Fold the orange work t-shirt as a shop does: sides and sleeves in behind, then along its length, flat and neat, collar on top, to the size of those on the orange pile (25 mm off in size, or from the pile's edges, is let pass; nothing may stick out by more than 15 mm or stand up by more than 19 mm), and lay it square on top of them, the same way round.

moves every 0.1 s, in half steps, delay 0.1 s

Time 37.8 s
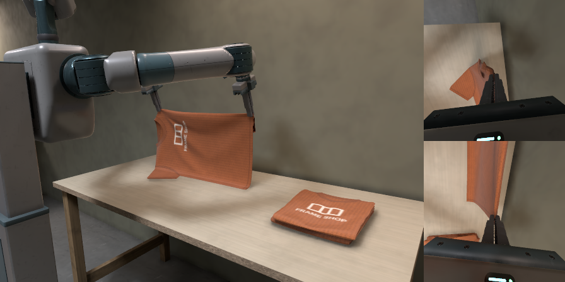C511 R546540608522594526559466573004e521482505 L423540707521594527559466573003e329493661

hold
R501488502502500499500 L501488502502500499500
R505478504505500497500 L503478505505500497500
R509464511507500496500 L509466511507500496500
R511454514507500493500 L511456514507500493500
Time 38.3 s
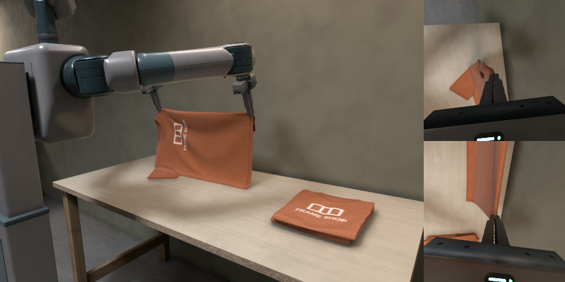C511 R547538608522593528559464573004e521481504 L423538708522594528559465573003e329492661

R514444517511500491500 L515444519511500491500
R516436521512500490500 L517434522512500490500
R520428523514500489500 L521428525514500489500
R524422525514500489500 L522422526514500489500
R526418529516500487500 L523416528516498487500
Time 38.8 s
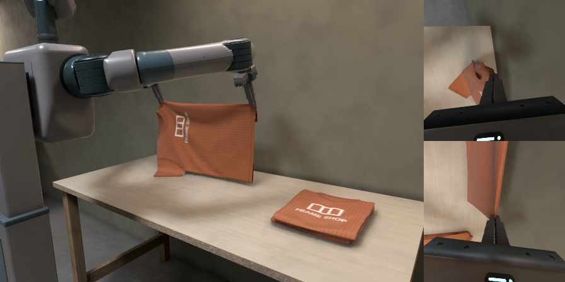C511 R551526613528589535556455570004e520477505 L427526713528590534556456570003e331487660

R525414531517500486500 L524412530517498486500
R525412531517500486500 L525412531518500488500
R524412530516500485500 L525412531518500488500e520466494
R524412530516500485500 L525414531517500486500
R523414528516502487500 L523416528517500486500
